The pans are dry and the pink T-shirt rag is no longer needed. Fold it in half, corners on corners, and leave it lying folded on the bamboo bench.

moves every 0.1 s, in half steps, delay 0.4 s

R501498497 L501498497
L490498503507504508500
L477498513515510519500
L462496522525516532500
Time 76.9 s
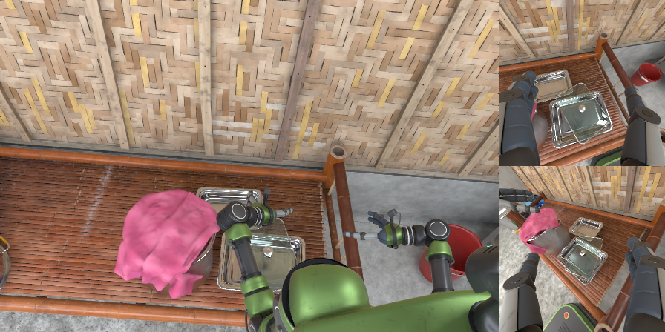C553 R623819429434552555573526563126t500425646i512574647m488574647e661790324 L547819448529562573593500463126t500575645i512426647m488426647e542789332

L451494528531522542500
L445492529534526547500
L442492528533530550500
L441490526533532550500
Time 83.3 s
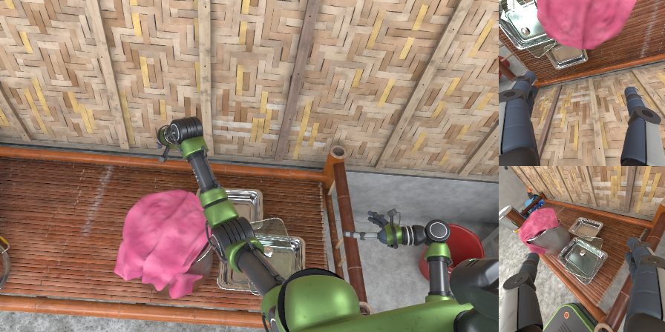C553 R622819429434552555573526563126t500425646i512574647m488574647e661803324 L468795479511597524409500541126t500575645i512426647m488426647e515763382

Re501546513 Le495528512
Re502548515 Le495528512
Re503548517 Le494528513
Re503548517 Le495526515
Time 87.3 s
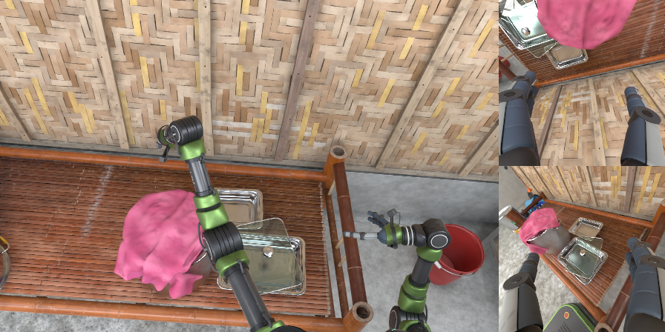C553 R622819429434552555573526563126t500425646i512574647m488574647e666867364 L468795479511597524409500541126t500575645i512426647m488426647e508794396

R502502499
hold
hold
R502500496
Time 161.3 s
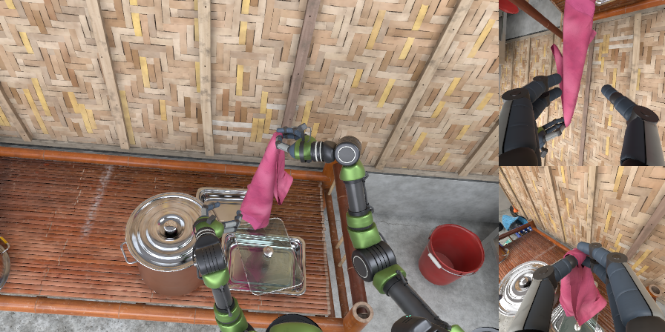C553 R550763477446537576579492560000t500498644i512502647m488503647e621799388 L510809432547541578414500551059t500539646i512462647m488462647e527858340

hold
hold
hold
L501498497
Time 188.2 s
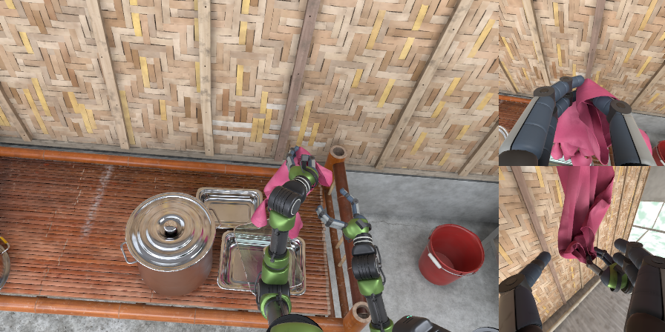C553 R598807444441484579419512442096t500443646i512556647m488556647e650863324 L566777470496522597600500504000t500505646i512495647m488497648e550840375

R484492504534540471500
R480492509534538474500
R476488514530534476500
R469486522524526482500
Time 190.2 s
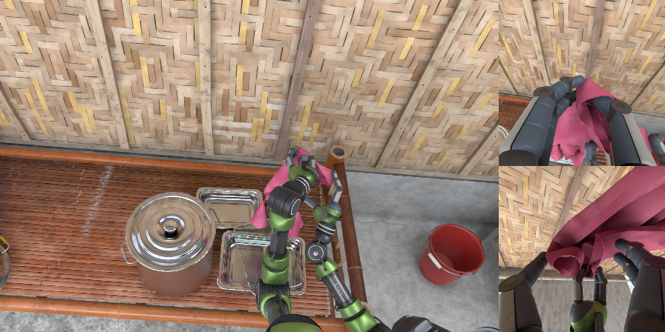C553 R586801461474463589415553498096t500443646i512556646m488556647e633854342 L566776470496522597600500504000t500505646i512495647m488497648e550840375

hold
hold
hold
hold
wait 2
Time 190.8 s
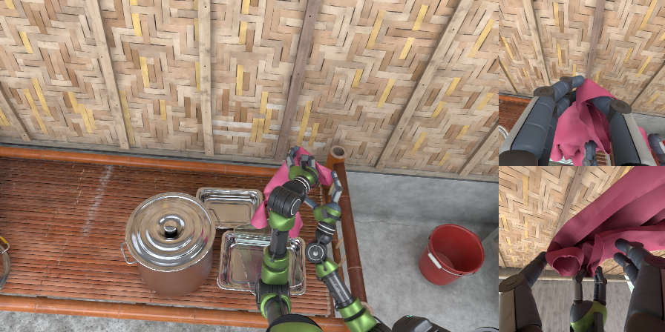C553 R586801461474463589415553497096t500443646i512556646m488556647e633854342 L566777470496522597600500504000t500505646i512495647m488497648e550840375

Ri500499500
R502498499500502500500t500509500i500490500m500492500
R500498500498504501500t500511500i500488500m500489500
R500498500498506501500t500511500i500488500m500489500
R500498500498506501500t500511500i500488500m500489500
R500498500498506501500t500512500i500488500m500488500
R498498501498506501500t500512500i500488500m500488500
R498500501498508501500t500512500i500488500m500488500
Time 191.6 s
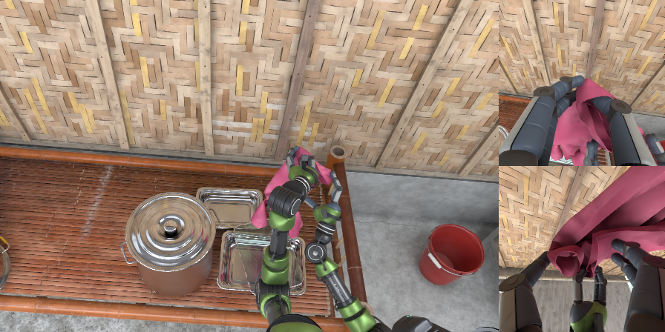C553 R586801461475463590415553498079t500451646i512547646m488548647e633854342 L566777470496522597600500504000t500505646i512495647m488497648e550840375

R500500500498508501500t500512500i500488500m500488500
R500498500498506501500t500506498i500495499m500495499
R500498500498506501500t500518494i500486496m500486496
Rt500527489i500479493m500478493
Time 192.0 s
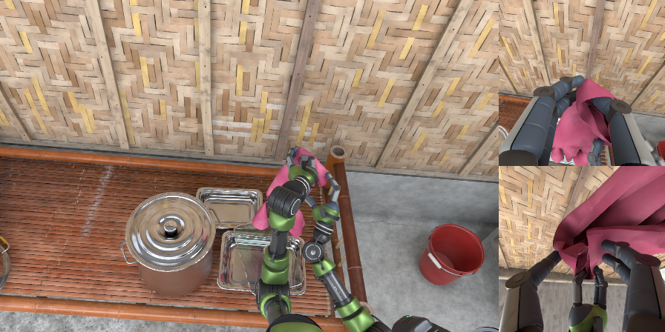C553 R586801461479464591415553501052t500465646i512533647m488535647e631853343 L566777470496522597600500504000t500505646i512495647m488497648e550840375

R498498501t500525489i500480493m500479493
Rt500513496i500487497m500487497
R500500500t500502502i500496501m500496501
R500500500t500497504i500499502m500501502
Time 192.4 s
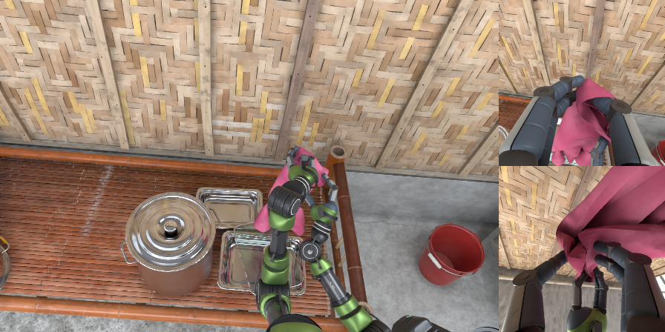C553 R586801462483465592415552504022t500482642i512520644m488521645e630852344 L566777470496522597600500504000t500505646i512495647m488497648e550840375

Rt500497503i500500501
R500498500t500497503i500500501m500501501
R500500500t500496503i500501502m500502502
R500500500i500502501m500503502
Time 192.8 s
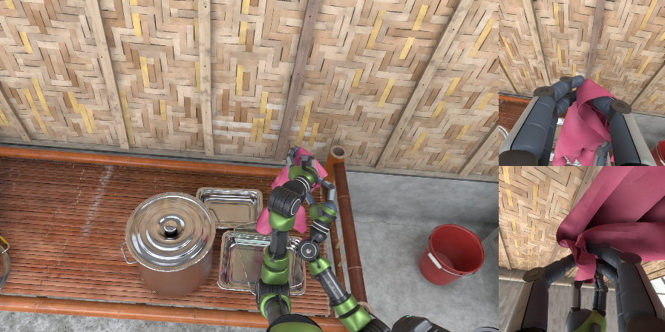C553 R585801462483465592415552504000t500493640i512510643m488510643e630852345 L566777470496522597600500504000t500505646i512495647m488497648e550840375

R500500500i500501501m500502501
hold
Rt500499501
R501498497t500498501m500501501
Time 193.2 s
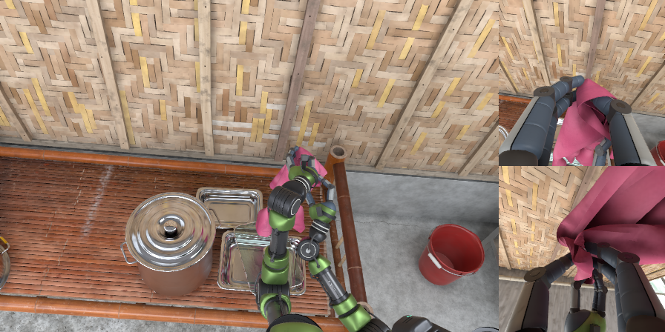C553 R585801463483465592415552504006t500489644i512511645m488512645e629852345 L566777470496522597600500504000t500505646i512495647m488497648e550840375

hold
hold
hold
hold
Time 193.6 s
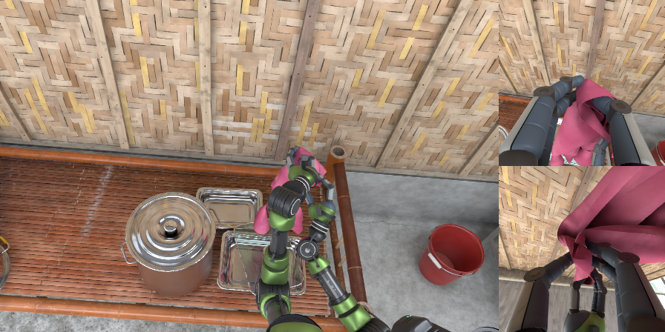C553 R585801463483465592415552504009t500487645i512512646m488513646e629852345 L566777470496522597600500504000t500505646i512495647m488497648e550840375

Ri500501500
hold
hold
hold
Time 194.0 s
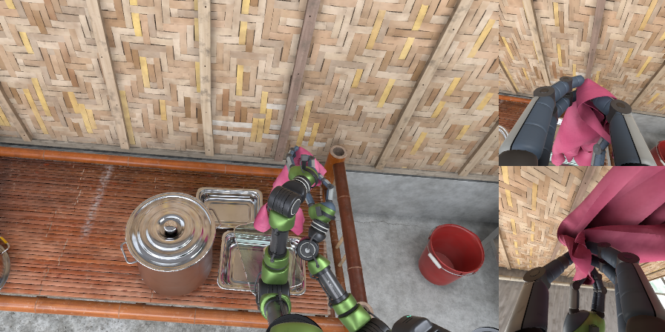C553 R584801463483465592415552504010t500486645i512512646m488514647e629852345 L566777470496522597600500504000t500505646i512495647m488497648e550840375

hold
hold
hold
hold
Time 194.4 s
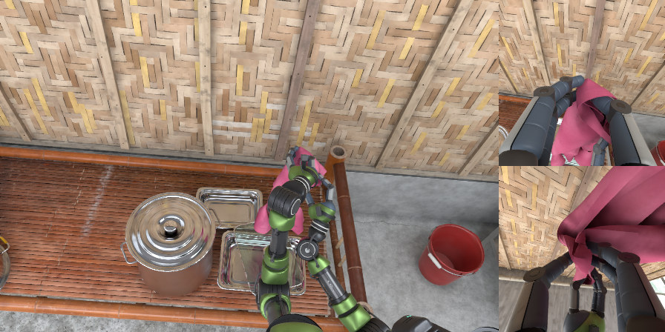C553 R584801463483465592415552504010t500486645i512513646m488514647e629852345 L566777470496522597600500504000t500505646i512495647m488497648e550840375

hold
hold
hold
hold
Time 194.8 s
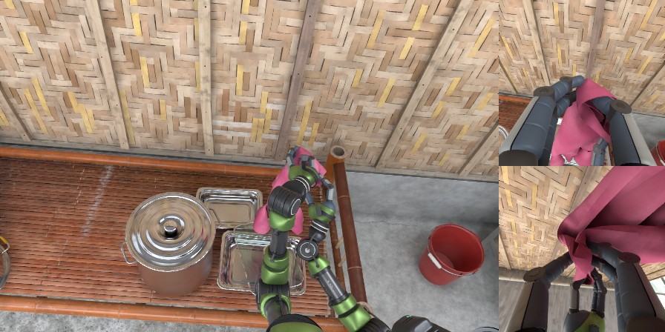C553 R584801463483465592415552504010t500486645i512513646m488514647e629852345 L566777470496522597600500504000t500505646i512495647m488497648e550840375

hold
hold
hold
hold
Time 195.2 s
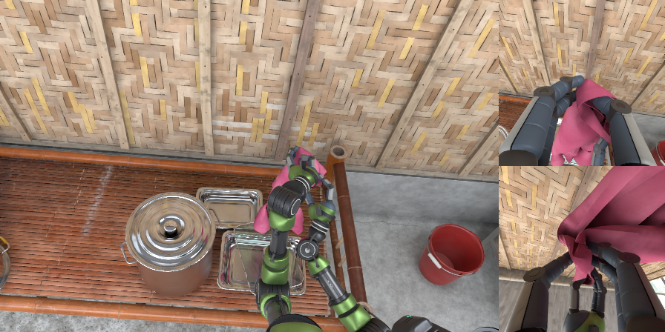C553 R584801463483465592415552504010t500486645i512513646m488514647e629852345 L566777470496522597600500504000t500505646i512495647m488497648e550840375

hold
hold
hold
hold
hold
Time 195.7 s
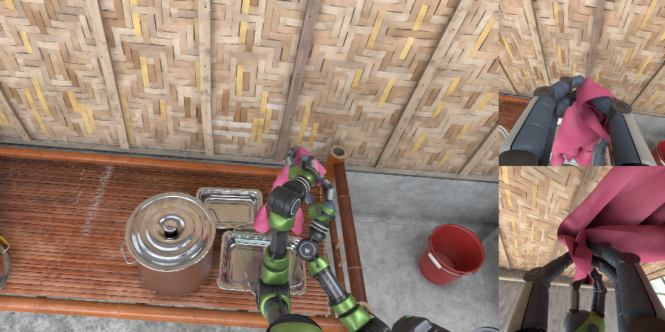C553 R584801463483465592415552504010t500486645i512513646m488514647e629852345 L566777470496522597600500504000t500505646i512495647m488497648e550840375

Rt500501500i500499500m500499500
Rt500509497i500493498m500493498
Rt500518491i500486494m500485494
Rt500525485i500479490m500479490
Rt500522487i500481491m500481491
Rm500482491
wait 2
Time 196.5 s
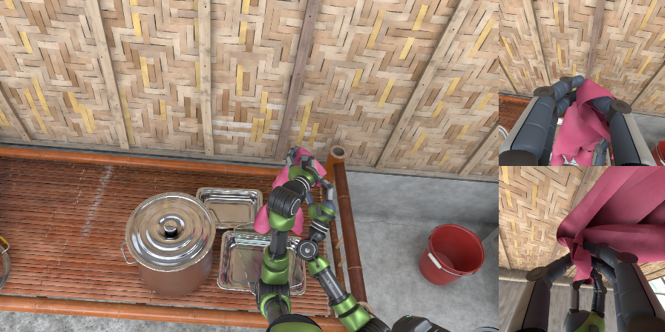C553 R584801463483465592415552504000t500492643i512509645m488509645e629852345 L566777470496522597600500504000t500505646i512495647m488497648e550840375

hold
hold
R503498498
hold
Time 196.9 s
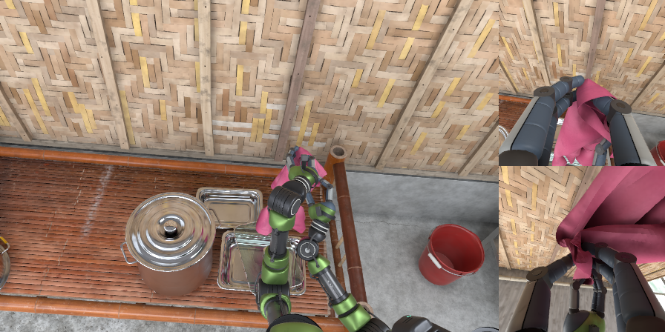C553 R584801463483465592415552504000t500493642i512508644m488508645e629852345 L566777470496522597600500504000t500505646i512495647m488497648e550840375

hold
hold
R508496498491494505500 L501498497498504501500
R512490498480488509500 L499500498494508501500
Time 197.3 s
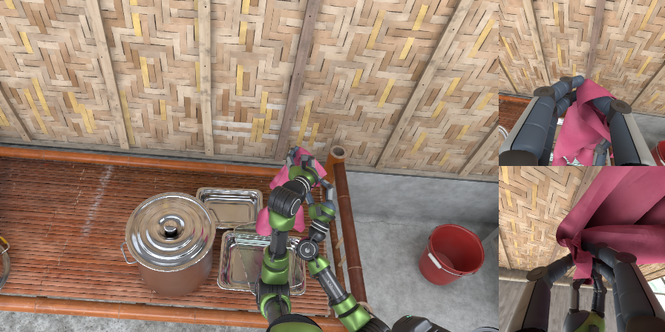C553 R585801463483465592415552504000t500493642i512508644m488508645e629852345 L566777470496522597600500504000t500505646i512495647m488497648e550840375

R521484497469480515500 L498502497491514500500
R524478498463474519500 L498502497488518500500
R527474499457470522500 L496504498487518501500
R525470500454468520500 L496502500485518502500
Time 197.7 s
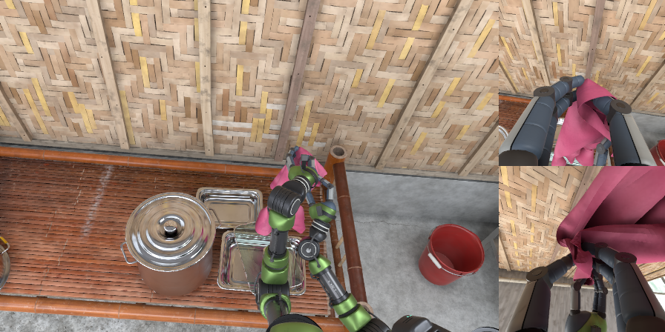C553 R585801463481469593414551499000t500493642i512508644m488508645e630852344 L566777470498524597600500502000t500505646i512495647m488497648e549840376

R524470502451466514500 L497504499485516502500
R523468503450464510500 L497502499485516502500
R522468506451462507500 L499502498485514502500
R520466507452462504500 L496502498486514503500
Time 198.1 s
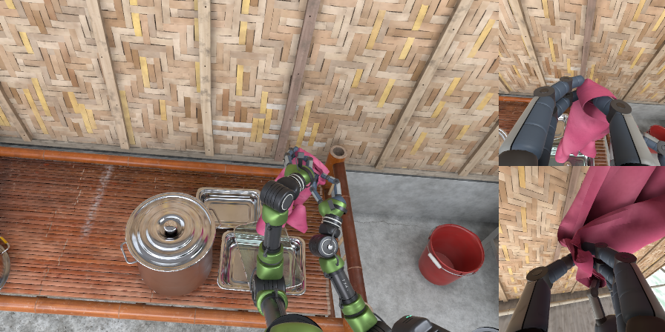C553 R589798464469489594411537474000t500493642i512508644m488508645e633853344 L565778470508531595600500492000t500505646i512495647m488497648e545837379

R517466509455458498500 L496502498488514502500
R515466510461454492500 L496502498488512502500
R513466511464450489500 L497500499488510502500
R514466513465448488500 L499500498488510502500
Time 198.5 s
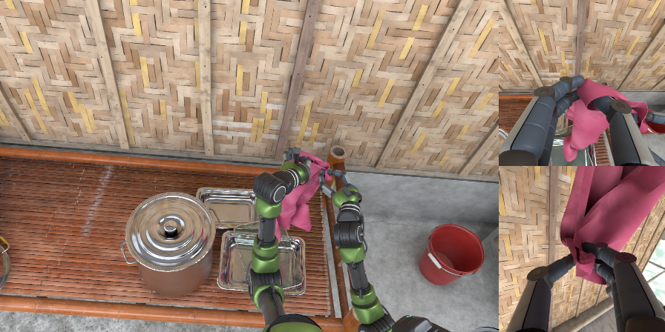C553 R593793465449514585417521448000t500494642i512508645m488506644e635849353 L565779470516540591599500483000t500505646i512495648m488497648e542833382

R512464514466448485500 L499502498489510504500
R510464513470448485500 L498502497489512504500
R507466512478446482500 L496502498490510503500
R504470511486442483500 L496502498492510502500
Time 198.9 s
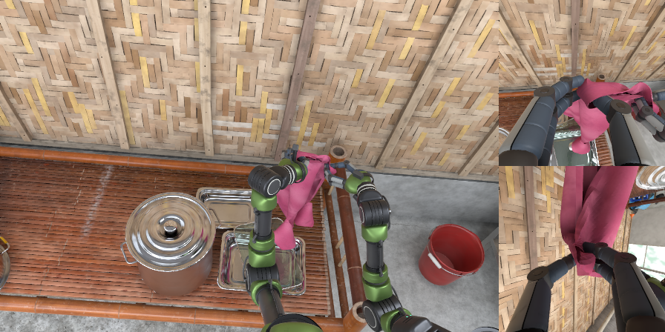C553 R594788467430534563436510423000t500495642i512508645m488506644e639839368 L564780470521546586597500476000t500505646i512495648m488497648e540829385

R502472512491442484500 L497502499492510502500
R501474511492444486500 L499502498493510504500
R500476509493454488500 L499500498495508503500
R501480506495464491500i500481491 L498500497497506502500
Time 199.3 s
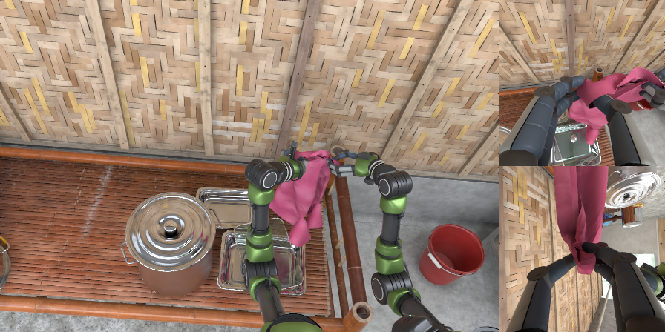C553 R595782469418550528469503405000t500495642i512508645m488506644e644824382 L563781470526552581595500470000t500505646i512495648m488497648e538826387

R502488503497478495500
hold
R502498499
hold
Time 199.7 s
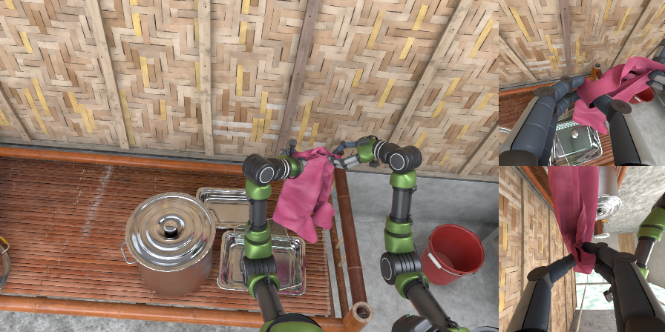C553 R595779470418557504496501400000t500495642i512508645m488506644e648811391 L563781471529555578594500465000t500505646i512495648m488497648e537824389

hold
hold
hold
hold
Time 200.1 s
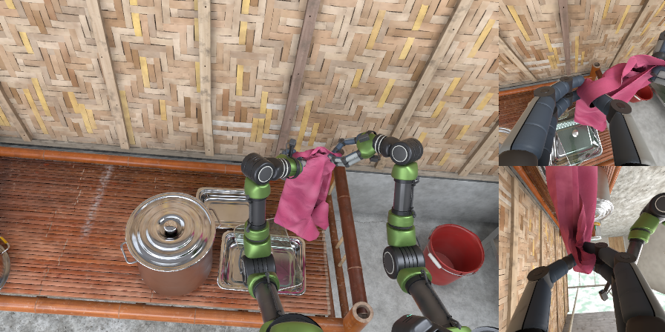C553 R595779470418557501499500400000t500495642i512508645m488506644e648808392 L563781470529555578594500465000t500505646i512495648m488497648e537824389

hold
hold
hold
hold
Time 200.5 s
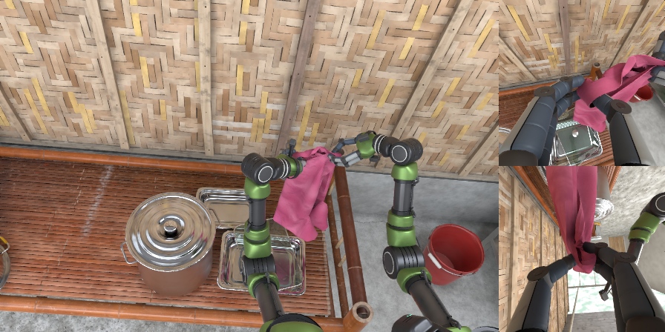C553 R595779470418557501499500400000t500495642i512508645m488506644e648808392 L563781470529555578594500465000t500505646i512495648m488497648e537824389

hold
hold
hold
hold
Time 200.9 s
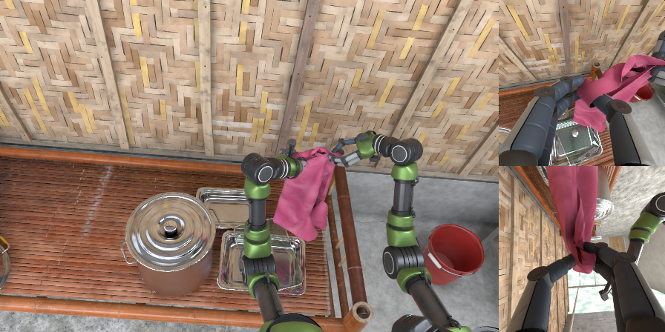C553 R595779470418557501498500400000t500495642i512508645m488506644e648809392 L563781470529555578594500465000t500505646i512495648m488497648e537824389

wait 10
Lt500475484i500520488m500520488
Lt500492494i500505495m500505495
Lt500509499i500492499m500490499
Lt500513500i500488500m500486500
Lt500514501i500487501m500485501
Li500493500m500492500
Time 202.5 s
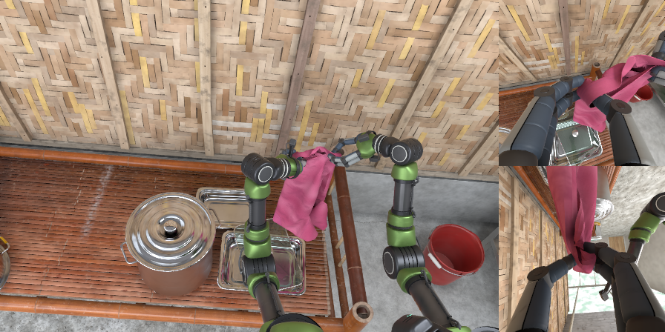C553 R595779470418557501498500400000t500495642i512508645m488506644e648809392 L563781470529555578594500465000t500505645i512495647m488496647e537824389

Lt500502500i500498500m500498500
Lt500499500
Lt500498500
hold
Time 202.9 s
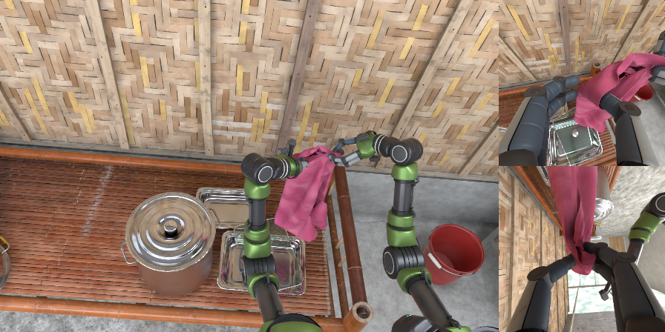C553 R595779470418557501498500400000t500495642i512508645m488506644e648808392 L563781470529556578594500465018t500518645i512483647m488483647e537824389

hold
hold
L496484481503500498500t500507500i500493500m500493500
L491470464507500496500t500515500i500485500m500485500
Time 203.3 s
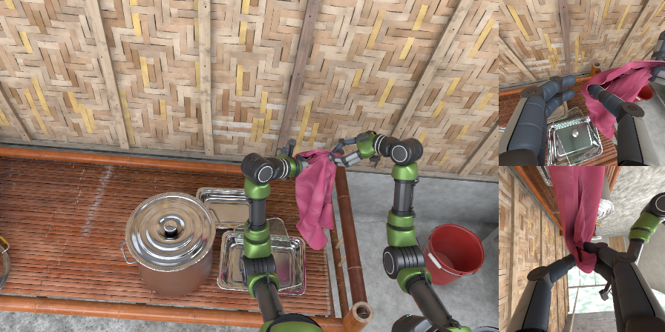C553 R595779470418557501498500400000t500495642i512508645m488506644e648808392 L563781470529556578594500465018t500518645i512483647m488483647e537824389

L484458447508498491500t500522500i500478500m500478500
L480452445510498485500t500519500i500480500m500480500
L478452453525504491500
L477458467542512501500
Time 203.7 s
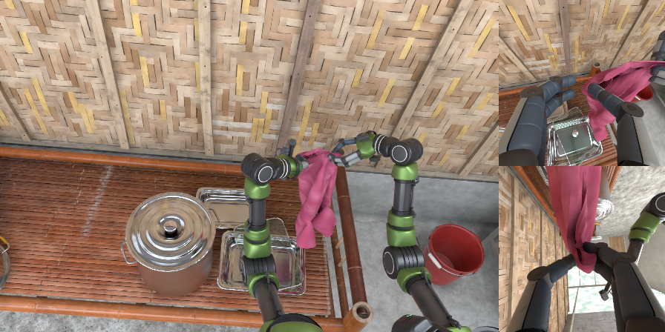C553 R595779470418557501498500400000t500495642i512508645m488506644e648808392 L563780469529555578594500465025t500522646i512479647m488479647e536824388

L478472482563520526500
L480482493577528546500t500501500
L482488501587532559500
L484490504589534564500
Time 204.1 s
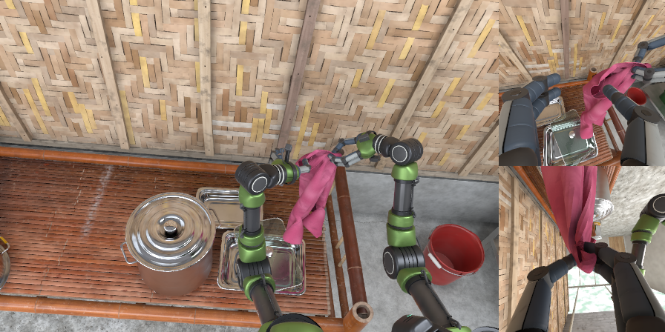C553 R595779470418557501498500400000t500495642i512508645m488506644e648808392 L559772461533545583593498464067t500543646i512458647m488458647e531827385

L485492506592534565500
L488492507590536566500
L489494509589536567500
L493496508587538568500
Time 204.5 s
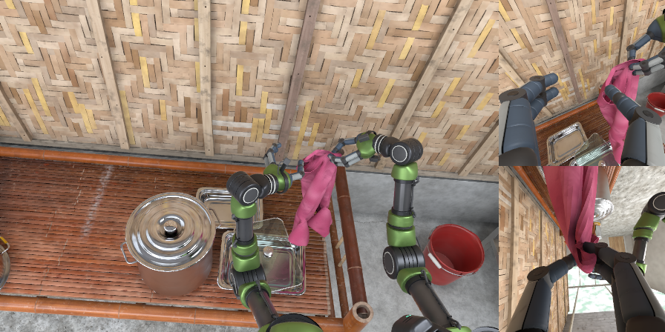C553 R595779470418557501498500400000t500495642i512508645m488506644e648808392 L555768460540514591582540458069t500544646i512457647m488457647e529832381

L496498509586540571500
L499498510585540572500
L502498512585542572500
L503498514583542573500
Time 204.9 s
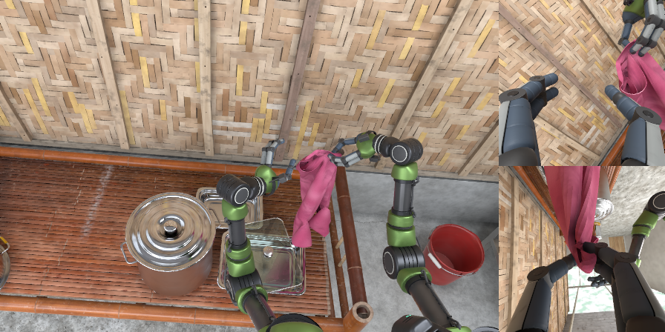C553 R595779470418557501498500400000t500495642i512508645m488506644e648808392 L553767462559486580549584478069t500544646i512457647m488457647e526833379

L503500514582544571500
L505500513582544571500
L508500514584546570500
L511500515584546570500
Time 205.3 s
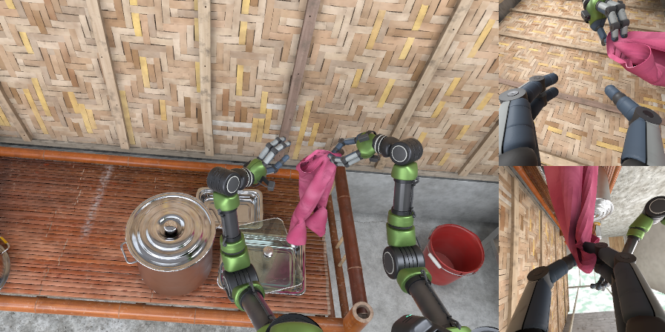C553 R595779470418557501498500400000t500495642i512508645m488506644e648808392 L553767464583482554509598519069t500544646i512457647m488457647e523827383

L513500515583548568500
L515502514582548566500
L516504516578548564500
L516504516575546559500
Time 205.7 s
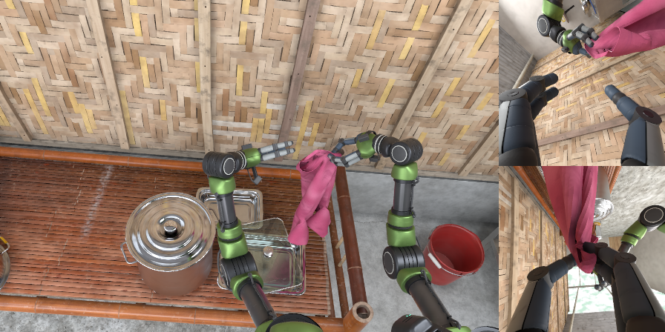C553 R595779470418557501498500400000t500495642i512508645m488506644e648809392 L554767466597502524483575564069t500544646i512457647m488457647e522817389

L515504514563540549500
L512502509550532538500
L509500504529520523500
L506500499513510511500
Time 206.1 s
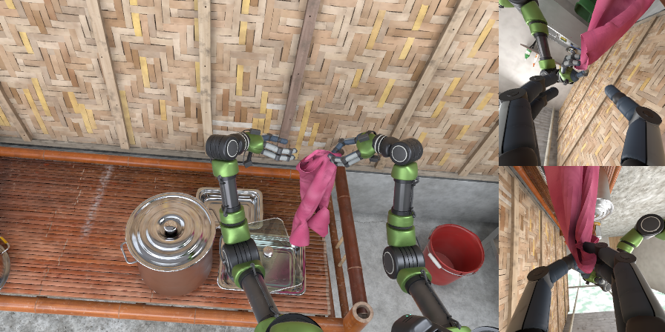C553 R595779470418557501498500400000t500495642i512508645m488506644e648809392 L556769469594533504486529595069t500544646i512457647m488457647e524807395

hold
hold
L501498497
hold
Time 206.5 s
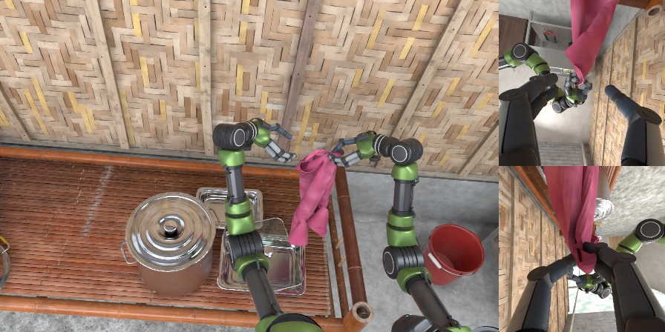C553 R595779470418557501498500400000t500495642i512508645m488506644e648809392 L558770471585552499501501600069t500544646i512457647m488457647e525803397

hold
hold
hold
hold
hold
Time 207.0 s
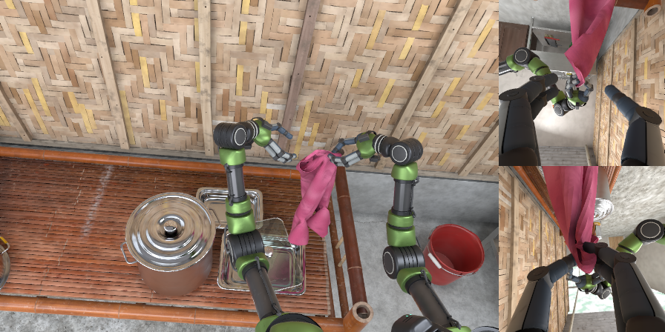C553 R595779470418557501498500400000t500495642i512508645m488506644e648809392 L558770471585553499501500600069t500544646i512457647m488457647e525803397

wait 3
L502498487513496495500t500495500i500505500m500505500
L502500476526490490500
L505504465539484484500t500495500m500505500
L510506462545482481500m500502500
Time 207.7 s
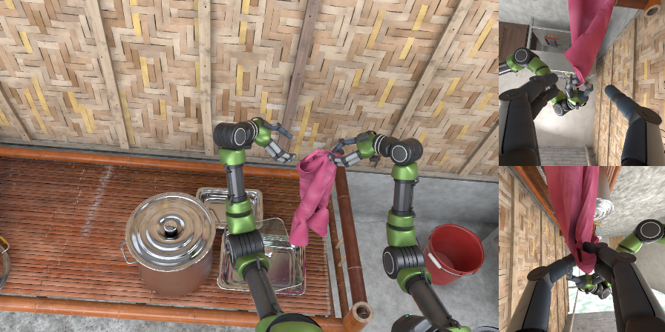C553 R595779470418557501498500400000t500495642i512508645m488506644e648809392 L558770471585553499501500600069t500544646i512457647m488457647e525803397

L518508462550482478500t500489498i500509499m500509499
L524512466550482478500t500496499i500503499m500503499
L534518471550482478500t500501500i500501500m500501500
L543522475546484480500m500498501
